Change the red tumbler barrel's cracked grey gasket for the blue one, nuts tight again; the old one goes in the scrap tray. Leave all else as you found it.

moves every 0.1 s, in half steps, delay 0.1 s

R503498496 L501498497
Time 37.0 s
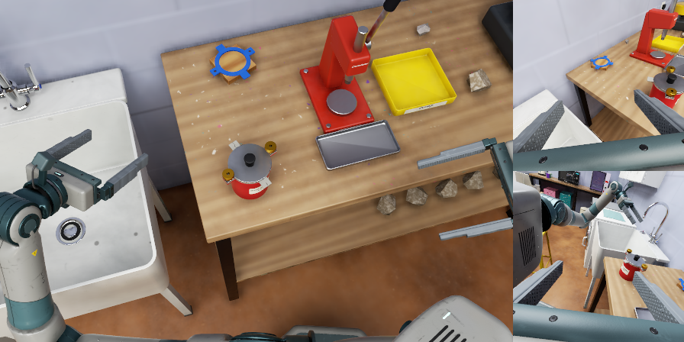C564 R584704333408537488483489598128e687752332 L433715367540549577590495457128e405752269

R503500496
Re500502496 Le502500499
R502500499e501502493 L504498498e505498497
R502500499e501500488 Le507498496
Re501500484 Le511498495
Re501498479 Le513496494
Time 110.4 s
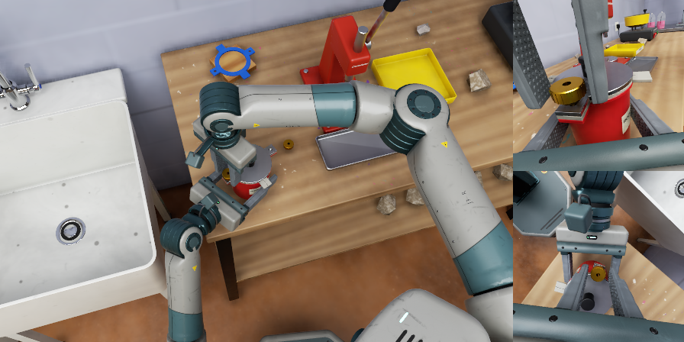C564 R489739362500600500434500576037e573678360 L506757377560525576578500438089e468789257

R501498497500642500500
R501496497501642502500
R502496499501642502500
R504498498501642502500
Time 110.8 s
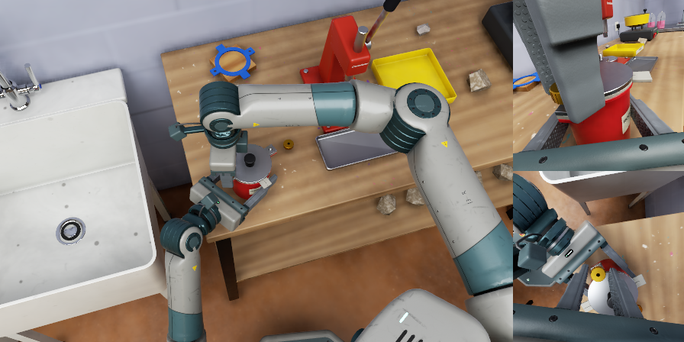C564 R489739362500600500512500599037e573678360 L506757377560525576578500438089e468789257

R504498498500634500500
R503498496500596500500
hold
hold
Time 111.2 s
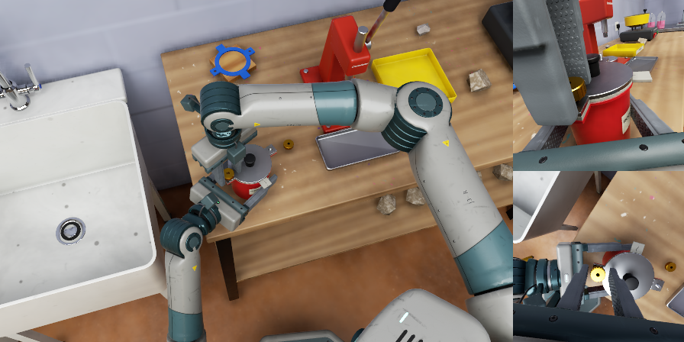C564 R489739362500600500578500563037e574677360 L506757377560525576578500438089e468789257

R502498499500504500463
hold
hold
hold
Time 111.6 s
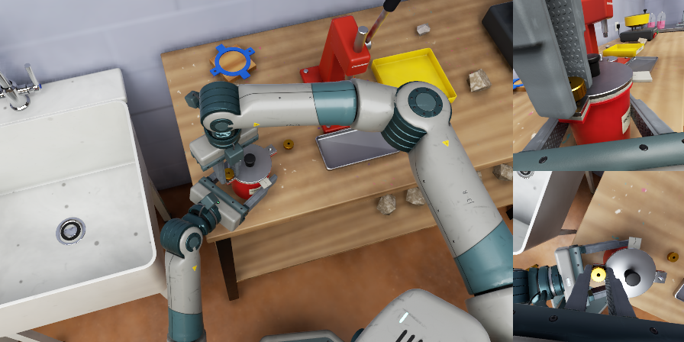C564 R489739362500600500582500557024e574677360 L506757377560525576578500438089e468789257

R504498498500492500500
R504498498500454500500
R504498498500410500500
R504498498500376500500
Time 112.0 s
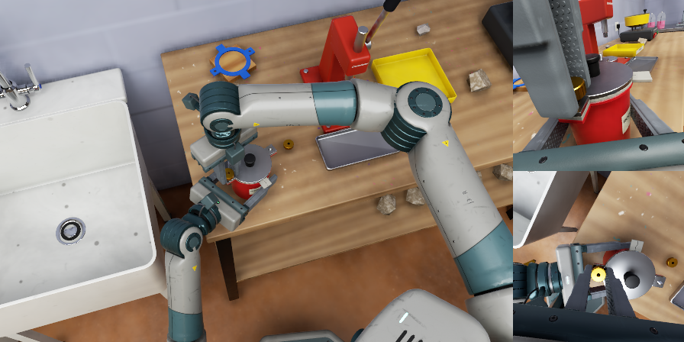C564 R489739362500600500573500568024e574677360 L506757377560525576578500438089e468789257

R504498498500362500500
R502498499500360500500
R502498499500358500500
R502498499500358500500
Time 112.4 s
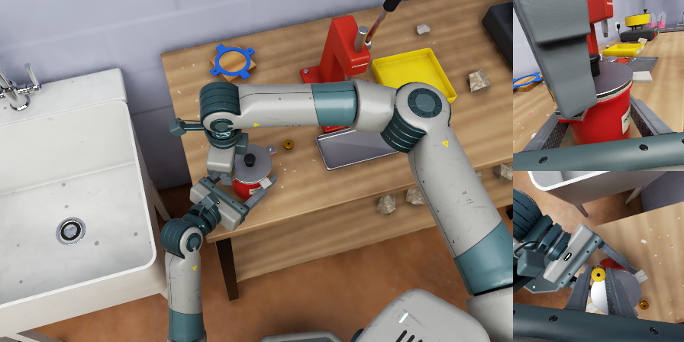C564 R489739362500600500503500600024e574677360 L506757377560525576578500438089e468789257

R504498498500358500500
R504498498500358500500
R504498498500358500500
R502498499500358500500
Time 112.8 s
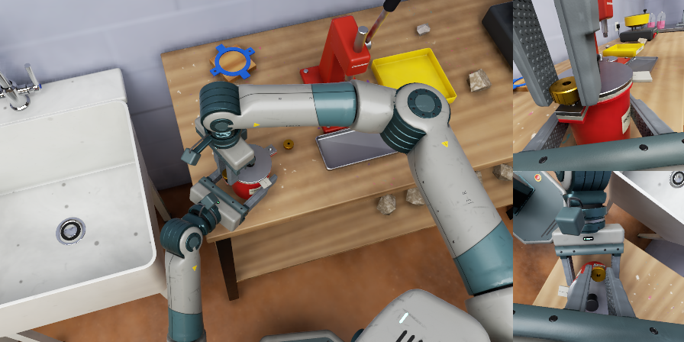C564 R489739362500600500428500569024e574678360 L506757377560525576578500438089e468789257

R503498501500358500500
R502498499500358500500
R502500499502358499500
R504500498502358499500
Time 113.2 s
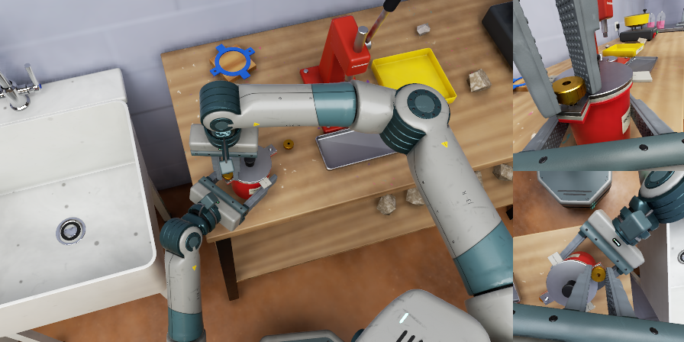C564 R489739362500600500400500493024e573678360 L506757377560525576578500438089e468789257

R504500498500358500500
R502498499500358500500
R502498499500366500500
R502496499500404500500
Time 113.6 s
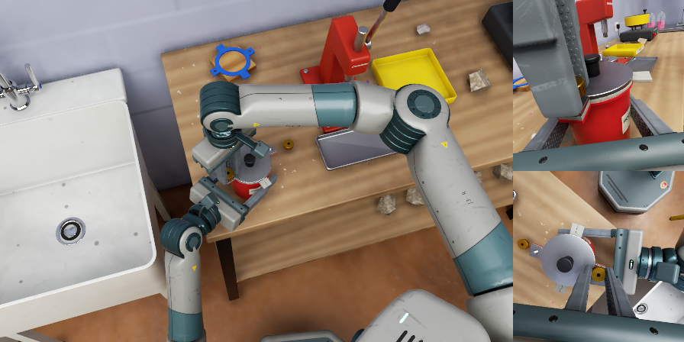C564 R489739362500600500439500421024e573679360 L506757377560525576578500438089e468789257

R502492499
R502490499
R502488499
R504492498503498501500
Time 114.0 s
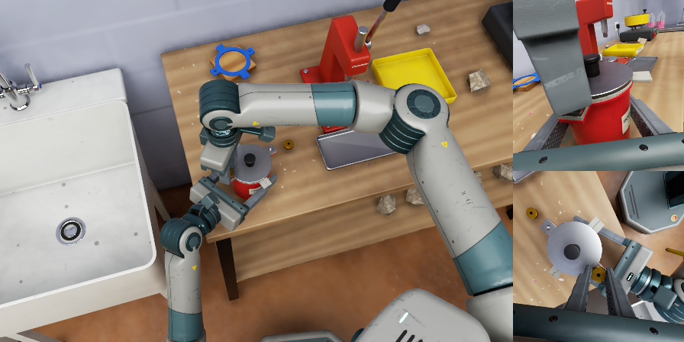C564 R489738362500600499466500406024e573678360 L506757377560525576578500438089e468789257

hold
hold
hold
R502480499
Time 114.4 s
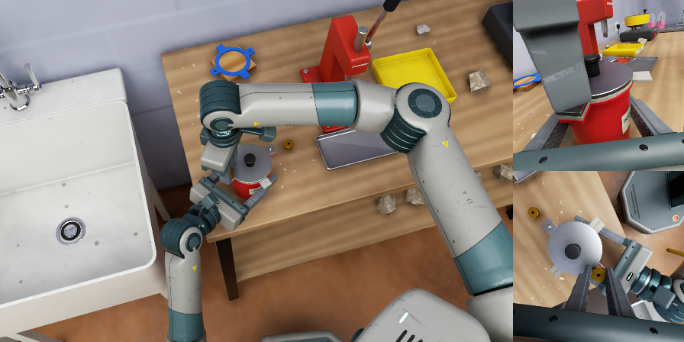C564 R489738362500600500467500406024e574678360 L506757377560525576578500438089e468789257

R504464500500504500500
R521452507500518500500
R543452519500538500500
R575460535500568500500
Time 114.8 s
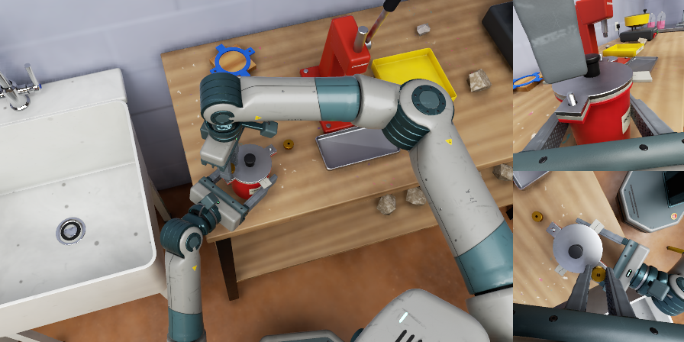C564 R490732363500600501461501408024e574675360 L506757377560525576578500438089e468789257

R597468544500594500500
R610480546500610500500
R611492544500616500500
R608504538500618500500
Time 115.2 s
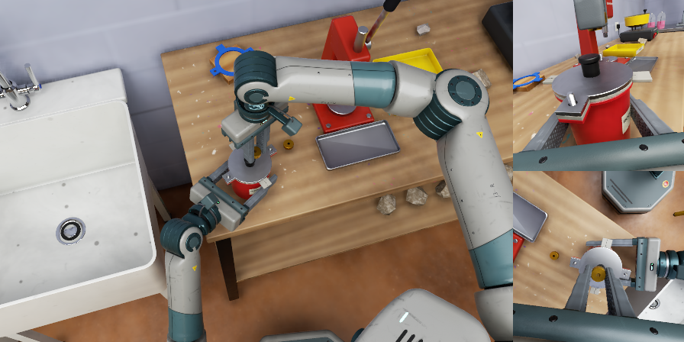C564 R506728370500600501419501441024e588672363 L506757377560525576578500438089e468789257

R604518536501620502500
R600538531501620502500
R594562528498620501500
R575590521498618501500
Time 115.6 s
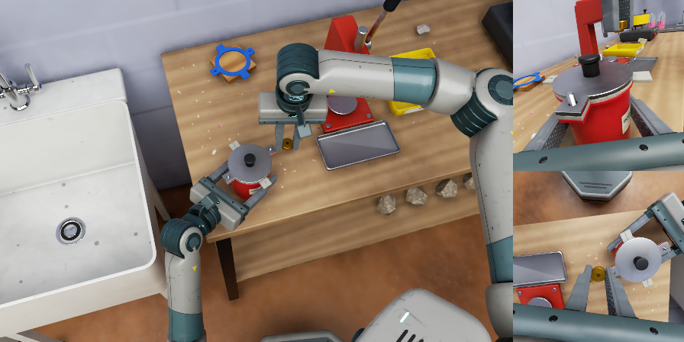C564 R523732377500600501400500507024e605673364 L506757377560525576578500438089e468789257

R556612515498618501500
R535626507500610500500
R518626505500598500500
R508606503500576500500
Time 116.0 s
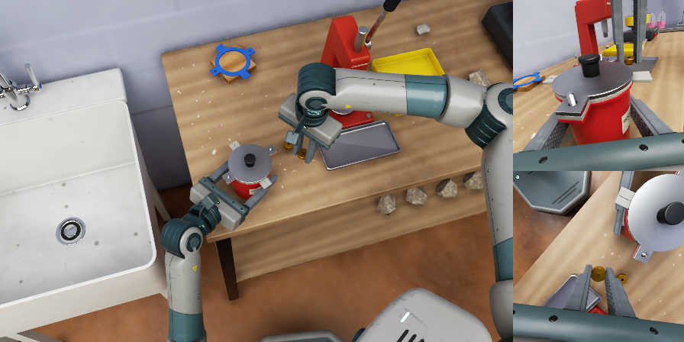C564 R532751380500600500427500568024e615683364 L506757377560525576578500438089e468789257

R503582501500554500500
R502554499501530502500
R501536497
R501520497
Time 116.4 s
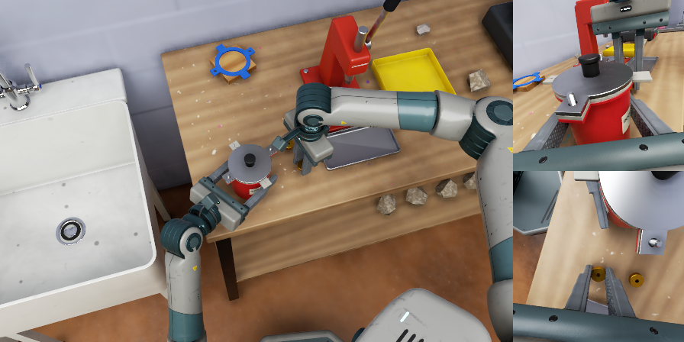C564 R533765380500600500451500587024e616693364 L506757377560525576578500438089e468789257

hold
hold
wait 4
R499498498
hold
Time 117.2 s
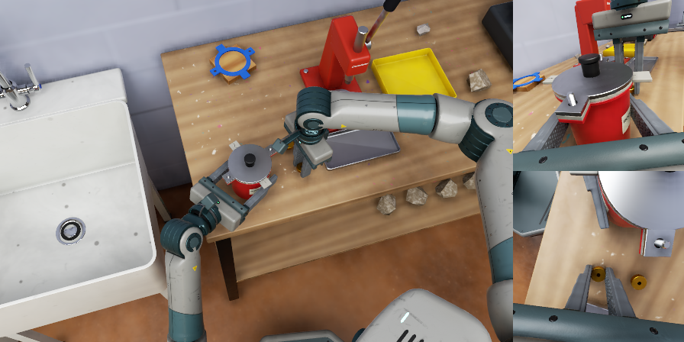C564 R533767380500600500451500587024e616695364 L506757377560525576578500438089e468789257

hold
hold
R502498499500502500518
hold
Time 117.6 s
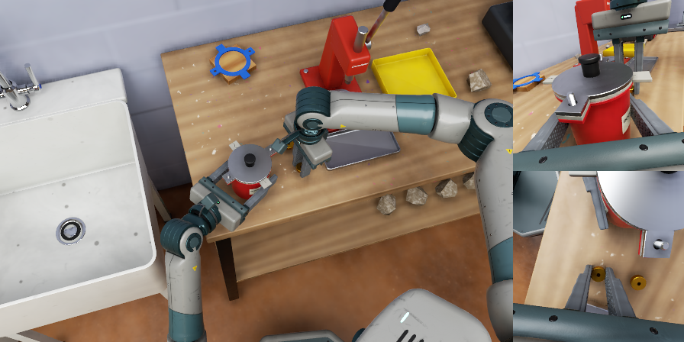C564 R532767380500600500451500587027e616695364 L506757377560525576578500438089e468789257

hold
hold
R501496497
R501484497
R501466497503502501500
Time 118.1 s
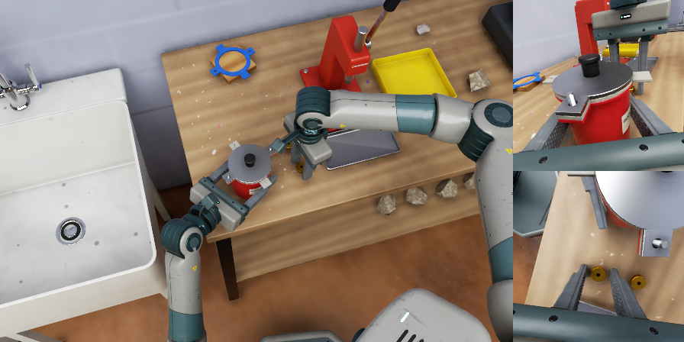C564 R532767380500600500452500588042e616695364 L506757377560525576578500438089e468789257

R498442496507512505500
R496422493513526514503
R489396487521542525500
R482378482526558539500
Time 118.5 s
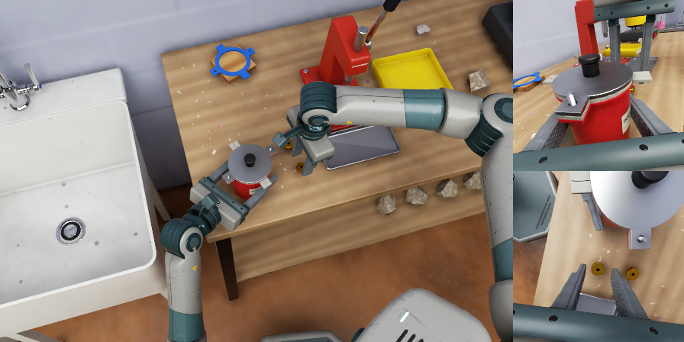C564 R532757380496600505460494592045e618691364 L506757377560525576578500438089e468789257

R472372476525570550500
R461378475522578558503e547490491 Le499502507
R440398474516586564500e510522497
R421418476509592569500e470546503
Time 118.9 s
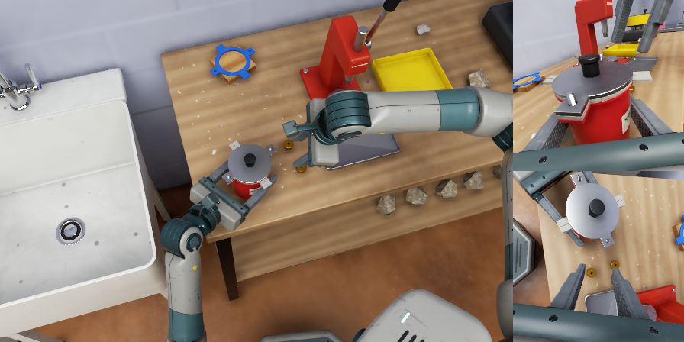C564 R526736376474593526505474596048e627685362 L506757377560525576578500438089e468789257

R401446480507594573500
R387472484505594573500
R391496487504582567500
R403512489501562557500
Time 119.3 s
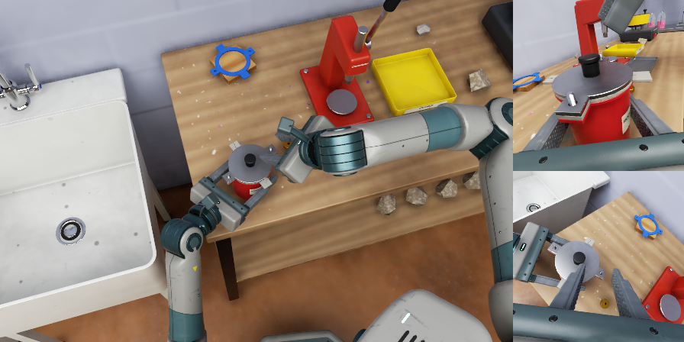C564 R510728373459577549563485576048e619693364 L506757377560525576578500438089e468789257

R436514491501538539500
R468510493502520521500
hold
hold
